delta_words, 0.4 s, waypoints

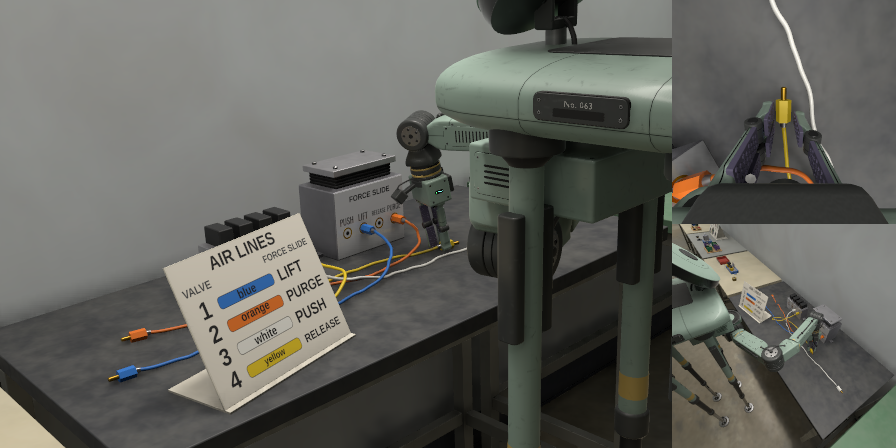R 188 568 1698, 18 98 7, 36 0 -93, 25. Base. Camera 593, -2 29 96, 100 7 0

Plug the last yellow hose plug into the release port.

R down 4 tipaway 0
